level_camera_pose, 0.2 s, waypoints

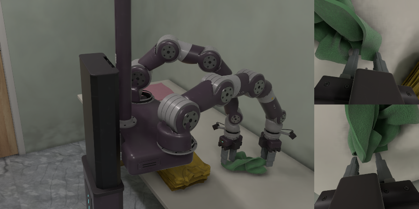R 503 816 1205, 0 100 0, -18 0 98, 40. L 341 836 1236, -1 100 0, -87 0 -50, 36. Base. Camera 1648, 1 42 91, 100 -3 0
R626704551500600500482500598040 L585709559499600500413500450036 B500500500

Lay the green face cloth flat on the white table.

R626706551500600500483500598040 L585710559500600500413500450036
